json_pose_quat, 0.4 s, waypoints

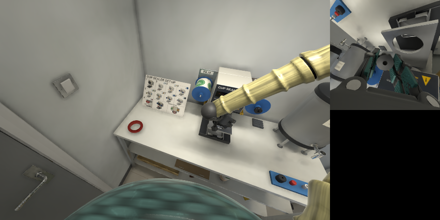R 619 -337 275, 33 -69 -65, 83 53 -14, 38. Base. Camera 131 6 840, 70 5 -72, 7 -100 0
{"arm": {"position": [0.619, -0.337, 0.275], "rotation": [0.335, 0.410, 0.809, -0.254], "gripper": 0.038}, "base": [0.000, 0.000, 0.000]}

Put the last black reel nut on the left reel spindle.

{"arm": {"position": [0.664, -0.284, 0.288], "rotation": [0.384, 0.200, 0.861, -0.269], "gripper": 0.000}}
